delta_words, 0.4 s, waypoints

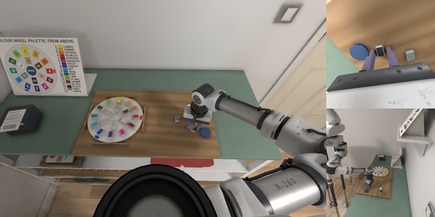R 142 635 370, 0 100 0, -97 0 23, 33. Base. Head -7 53. Camera 669, 0 80 60, 100 0 0

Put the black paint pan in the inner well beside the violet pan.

R down 2 ccw 1 close 33 B500500500
